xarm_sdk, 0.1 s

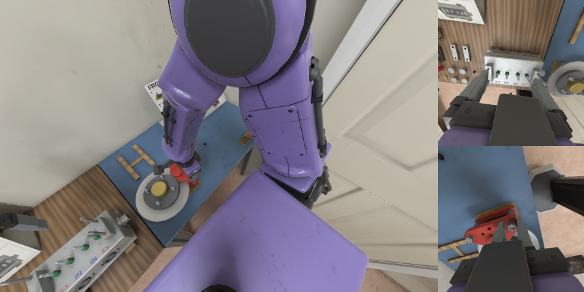R 337 -139 119, 0 0 -100, -99 10 0, 26. L 448 286 244, 0 0 -100, 0 -100 0, 94. Base. Head -46 56. Camera 99 -51 660, 39 -40 -83, -72 -70 0
right.set_servo_cartesian([336.8, -138.8, 119.0, -179.8, -0.1, -95.7])
right.set_gripper_position(238)
left.set_servo_cartesian([447.9, 286.4, 244.4, 180.0, 0.0, -0.1])
left.set_gripper_position(850)
base.move(0.0, 0.0, 0.0)
head.move(-45.8, 56.2)

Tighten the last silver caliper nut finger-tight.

right.set_servo_cartesian([336.9, -138.8, 118.9, -179.8, -0.1, -70.2])
left.set_servo_cartesian([448.0, 286.4, 244.4, 180.0, 0.0, -0.1])
base.move(-0.1, 0.0, 0.0)
head.move(-45.7, 56.2)
